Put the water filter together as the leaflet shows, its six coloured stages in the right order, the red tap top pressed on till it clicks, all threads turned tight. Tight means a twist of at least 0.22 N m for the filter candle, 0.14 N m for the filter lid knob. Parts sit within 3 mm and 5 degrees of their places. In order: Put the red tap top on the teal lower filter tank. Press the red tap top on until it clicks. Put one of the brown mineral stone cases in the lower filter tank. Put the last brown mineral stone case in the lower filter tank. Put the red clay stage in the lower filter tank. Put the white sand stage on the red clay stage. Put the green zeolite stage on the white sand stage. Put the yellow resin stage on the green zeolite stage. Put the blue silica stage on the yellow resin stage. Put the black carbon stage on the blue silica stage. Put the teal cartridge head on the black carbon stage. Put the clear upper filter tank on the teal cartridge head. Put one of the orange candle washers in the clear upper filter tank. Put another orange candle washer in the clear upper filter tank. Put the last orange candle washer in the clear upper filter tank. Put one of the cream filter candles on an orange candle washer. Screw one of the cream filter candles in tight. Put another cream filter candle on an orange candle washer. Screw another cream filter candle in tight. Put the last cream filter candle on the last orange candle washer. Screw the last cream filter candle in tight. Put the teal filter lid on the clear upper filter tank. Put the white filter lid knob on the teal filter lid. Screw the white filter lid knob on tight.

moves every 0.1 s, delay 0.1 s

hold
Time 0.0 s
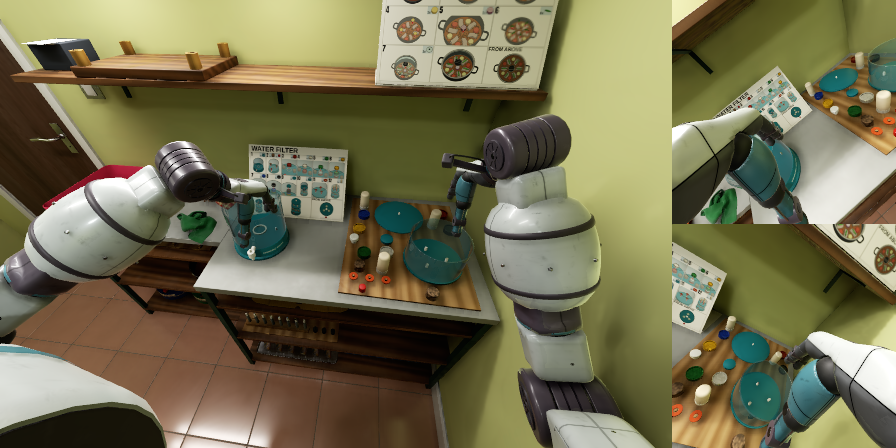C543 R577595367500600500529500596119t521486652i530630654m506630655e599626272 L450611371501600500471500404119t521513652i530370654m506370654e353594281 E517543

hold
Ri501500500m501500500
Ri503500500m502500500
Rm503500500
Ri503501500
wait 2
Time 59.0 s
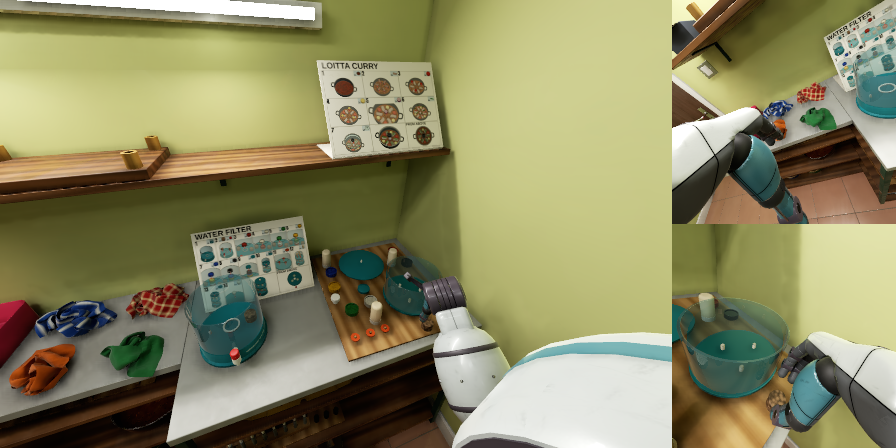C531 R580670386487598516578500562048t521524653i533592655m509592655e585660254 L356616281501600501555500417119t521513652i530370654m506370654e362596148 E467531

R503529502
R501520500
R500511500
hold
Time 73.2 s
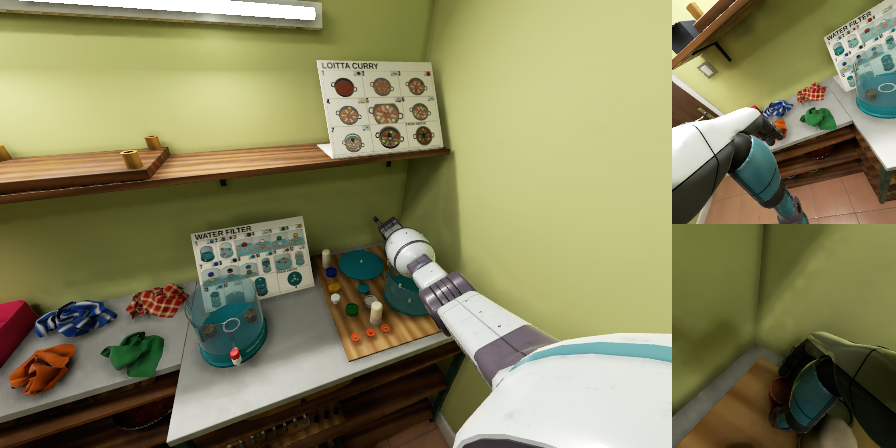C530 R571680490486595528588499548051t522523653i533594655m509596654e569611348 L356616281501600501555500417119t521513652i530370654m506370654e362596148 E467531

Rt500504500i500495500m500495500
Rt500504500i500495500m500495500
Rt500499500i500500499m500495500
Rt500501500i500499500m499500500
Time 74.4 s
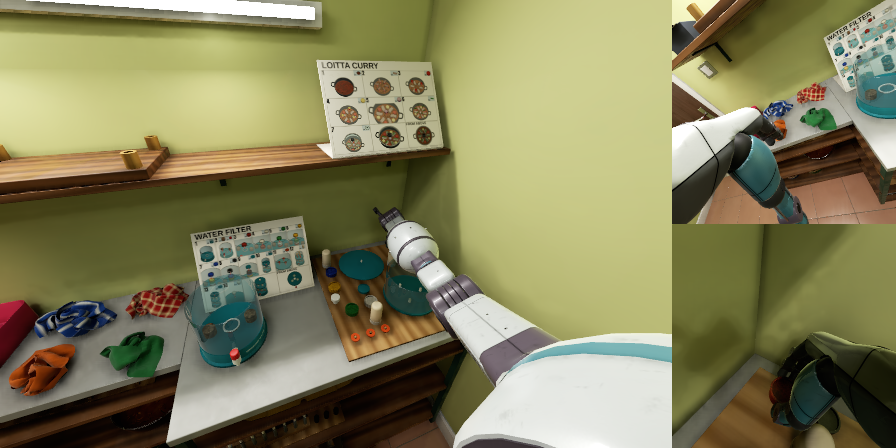C531 R568664488485595528587499549043t521527653i534590655m509591654e575613345 L356616281501600501555500417119t521513652i530370654m506370654e362596148 E467531

R468460478499493500500
R459465471499490500500
R453472467499488500500
R450479465499486501500
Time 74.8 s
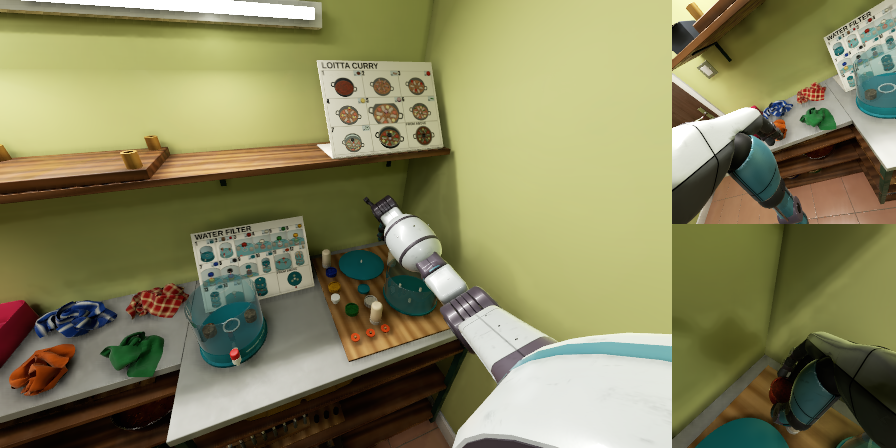C531 R552648476483595526580498560043t521527653i534590655m509591654e582618339 L356616281501600500555500417119t521513652i530370654m506370654e362596148 E467531

R447484464499484501500e509513486
R447488463499484501500e508511488
R447491463499483501500e505510489
R446492463499482500500e502509490
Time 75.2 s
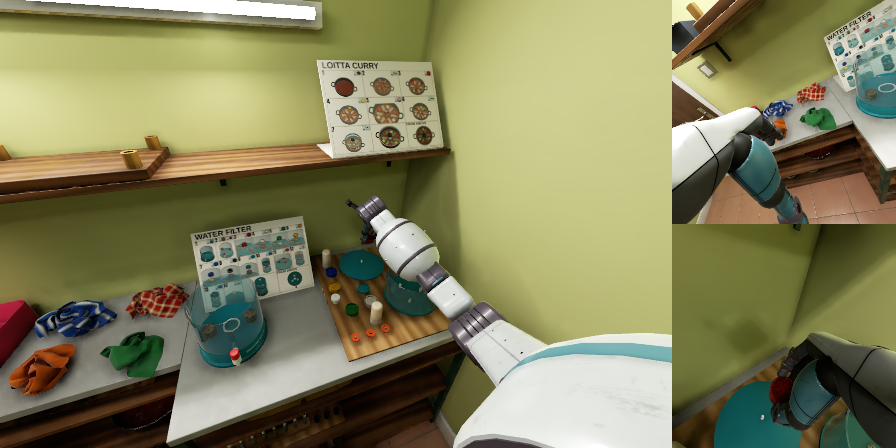C531 R529642460477595522564498577043t521527653i534590655m509591654e585624333 L356616281501600501555500417119t521513652i530370654m506370654e362596148 E467531

R446492462499481500500e500508492
R446493462499481501500e498507493
R446493463499480501500e497506495
R446492464499480501500e495505498
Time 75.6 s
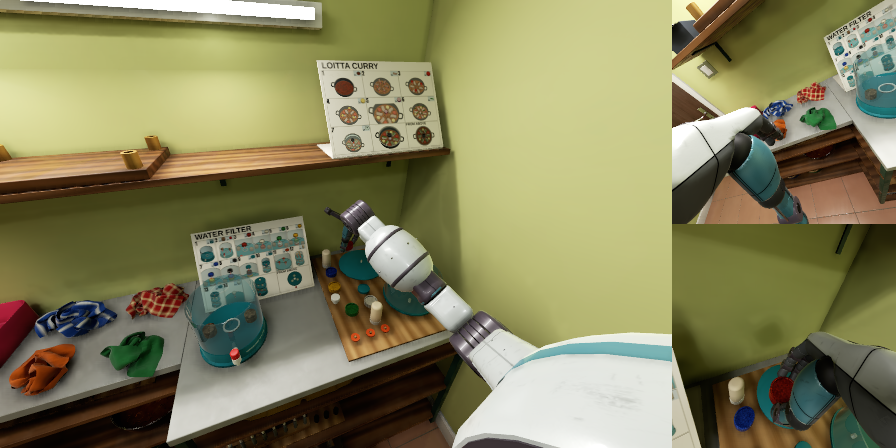C531 R506638444472595514540498591043t521527653i534590655m509591654e585627330 L356616281500600501555500417119t521513652i530370654m506370654e362596148 E467531

R446493463499480501500e492505500
R446492463499480501500e490504501
R446491463499480500500e487502502
R446492463499480500500e484502503
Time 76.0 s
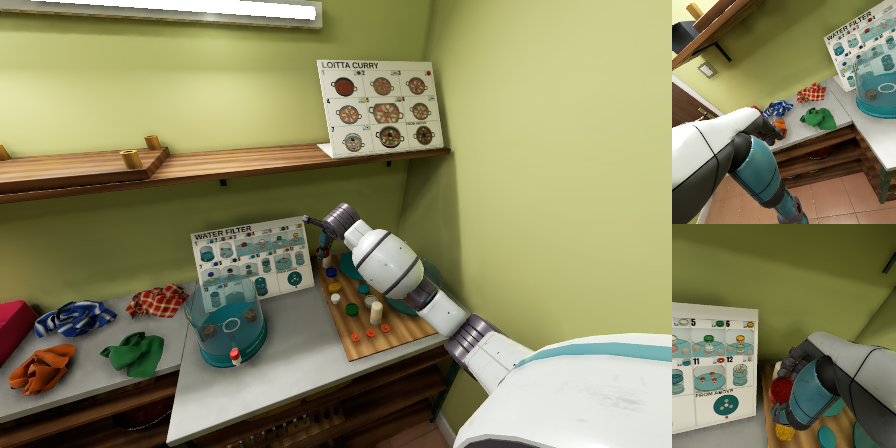C531 R483635427470595505512498599043t521527653i534590655m509591654e580628330 L356616281500600500555500417119t521513652i530370654m506370654e362596148 E467531

R446493463499480501500e482502504
R445493463499481501500e479502505
R445491463499481501500
R445491463500482501500
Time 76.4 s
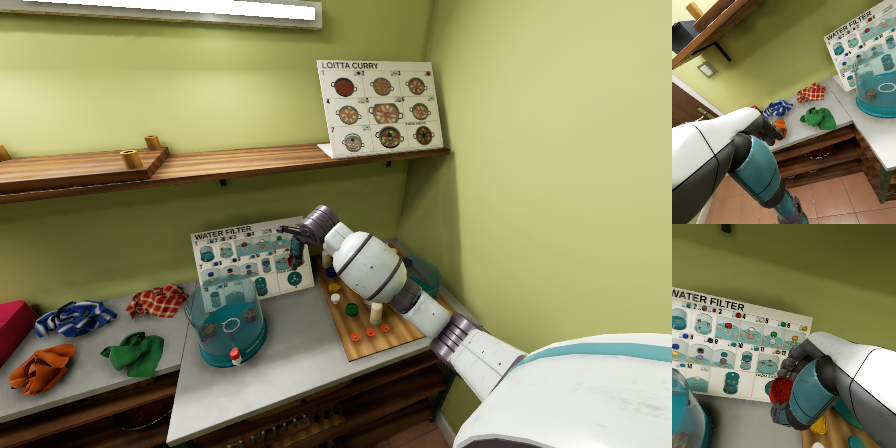C531 R460631410470595496484499599043t521527653i534590655m509591654e571629333 L356616281500600500555500417119t521513652i530370654m506370654e362596148 E467531

R445494463500483501500
R445497463499483500500
R445501463499484500500
R446507464499486501500
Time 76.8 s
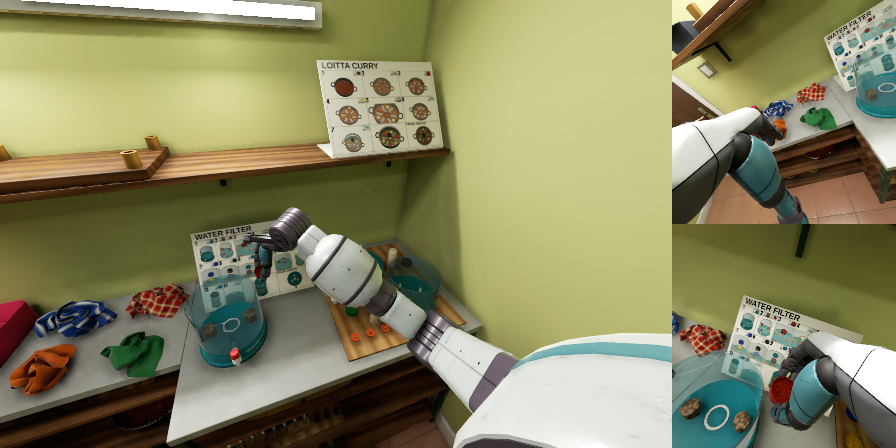C531 R436630393473596489460499592043t521527653i534590655m509591654e557630334 L356616281500600500555500417119t521513652i530370654m506370654e362596148 E467531

R451515467499488501500e473506496
R458522471500490501500e478507493
R470529479500494501500e486510489
R480534485500496501500
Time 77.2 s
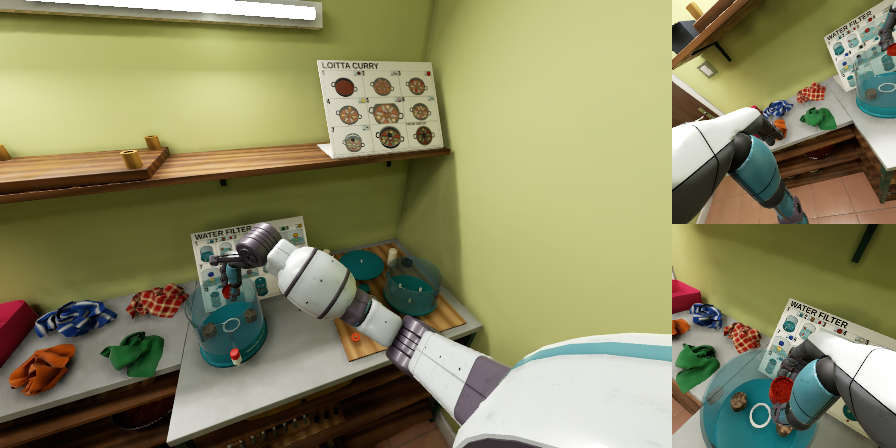C531 R418639381474595484447499585043t521527653i534590655m509591654e547633331 L356616281500600500555500417119t521513652i530370654m506370654e362596148 E467531

R490531492
R496524497
R499513500
hold
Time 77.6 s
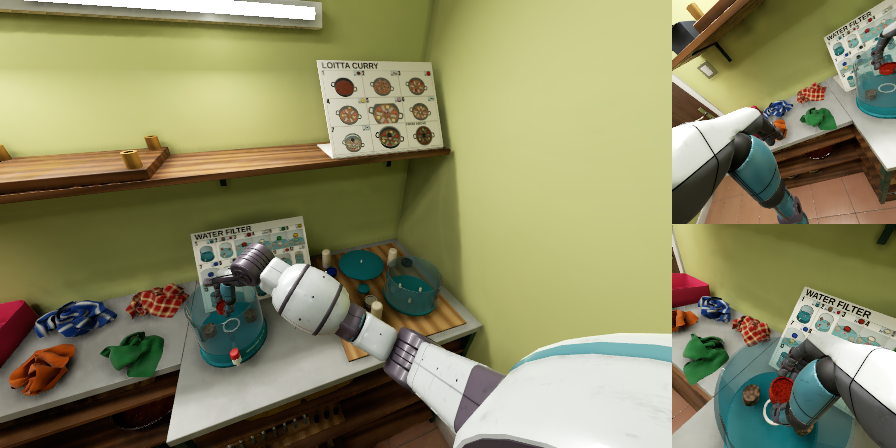C531 R415650378474595484445499584043t521527653i534590655m509591654e547637327 L356616281500600501555500417119t521513652i530370654m506370654e362596148 E467531

hold
hold
hold
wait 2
R501512501
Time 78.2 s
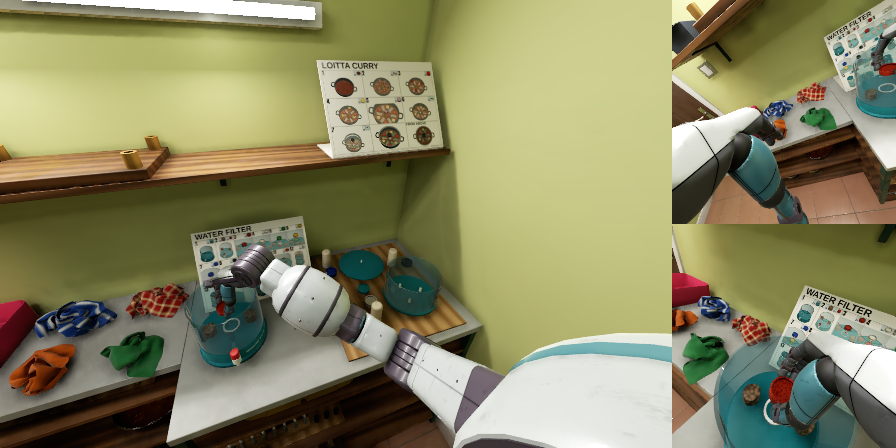C531 R415649378474595484445499584043t521527653i534590655m509591654e547637327 L356616281501600501555500417119t521513652i530370654m506370654e362596148 E467531

R500524501
R500532500
R500532501
R500526501
